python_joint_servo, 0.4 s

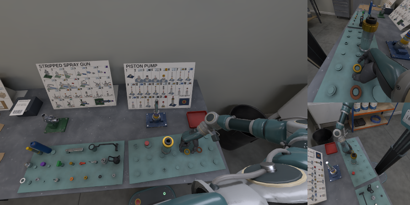R joints 25 64 -75 83 126 -52 -75, 275 -250 29, -47 18 -86, 37 93 -1, 26, tips 15 18 125, 15 76 126, 7 43 74, -10 41 65, -22 40 59. Torso joints 873. Base. Head -15 55. Camera 122 -24 784, 55 -15 -82, -26 -97 0
arm.servo_j([0.442, 1.123, -1.300, 1.456, 2.190, -0.905, -1.309])
arm.gripper.move(0.026)
arm.move_thumb(0.015, 0.018, 0.125)
arm.move_index(0.015, 0.076, 0.126)
arm.move_middle(0.007, 0.043, 0.074)
arm.move_ring(-0.010, 0.041, 0.065)
arm.move_little(-0.022, 0.040, 0.059)
torso.move(0.873)
base.move(0.000, 0.000, 0.000)
head.move(-0.261, 0.959)

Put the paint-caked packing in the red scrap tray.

arm.servo_j([0.553, 1.304, -1.326, 1.709, 2.183, -0.916, -1.162])
arm.gripper.move(0.027)
arm.move_middle(0.007, 0.044, 0.074)
arm.move_ring(-0.010, 0.040, 0.065)
arm.move_little(-0.021, 0.039, 0.060)
head.move(-0.260, 0.959)
